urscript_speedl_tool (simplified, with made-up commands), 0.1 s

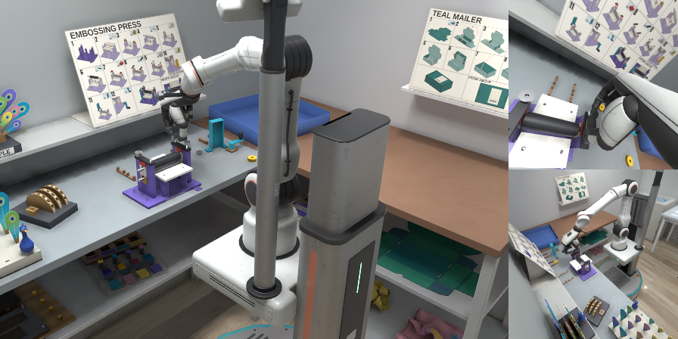R -244 739 1651, 0 100 1, -53 -1 85, 10, tips 25 43 154, 25 85 157, 9 64 90, -15 61 80, -31 59 73. Base. Camera 889, 1 46 89, 100 -2 0

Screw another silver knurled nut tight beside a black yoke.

speedl(in_tool([-0.001, 0.004, 0.016, 0.00, 0.00, 0.00]), a=5)
rq_move(255)
set_thumb([0.000, 0.000, 0.000])
set_index([0.000, 0.000, 0.000])
set_middle([0.000, 0.000, 0.000])
set_ring([0.000, 0.000, 0.000])
set_little([0.000, 0.000, 0.000])
set_base([0.000, 0.000, 0.00])
